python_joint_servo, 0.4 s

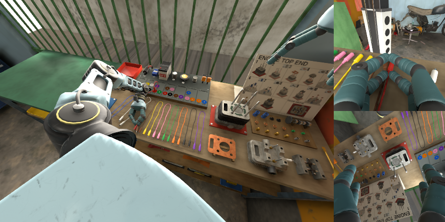R joints 126 -11 -126 24 -38 107 122, 548 -25 1228, 0 0 -100, 0 100 0, 112, tips 19 -66 131, 19 66 131, -19 66 131, -19 -66 131. L joints 69 64 -124 61 -38 110 109, 229 397 847, -75 -61 -25, -62 78 -1, 0, tips 19 5 131, 19 -6 132, -19 -10 132, -19 7 131. Torso joints 709. Base. Head 43 54. Camera 108 52 1400, 43 40 -81, 68 -74 0
right.servo_j([2.198, -0.197, -2.201, 0.418, -0.662, 1.869, 2.121])
right.gripper.move(0.112)
right.move_thumb(0.019, -0.066, 0.131)
right.move_index(0.019, 0.066, 0.131)
right.move_middle(-0.019, 0.066, 0.131)
right.move_ring(-0.019, -0.066, 0.131)
left.servo_j([1.204, 1.110, -2.165, 1.073, -0.663, 1.919, 1.902])
left.gripper.move(0.000)
left.move_thumb(0.019, 0.005, 0.131)
left.move_index(0.019, -0.006, 0.132)
left.move_middle(-0.019, -0.010, 0.132)
left.move_ring(-0.019, 0.007, 0.131)
torso.move(0.709)
base.move(0.000, 0.000, 0.000)
head.move(0.744, 0.938)

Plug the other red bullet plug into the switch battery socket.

right.servo_j([2.196, -0.199, -2.201, 0.414, -0.662, 1.870, 2.120])
left.servo_j([1.204, 1.110, -2.165, 1.071, -0.662, 1.920, 1.904])
left.move_thumb(0.019, -0.006, 0.126)
left.move_index(0.019, 0.010, 0.124)
left.move_middle(-0.019, 0.007, 0.124)
left.move_ring(-0.019, -0.007, 0.125)
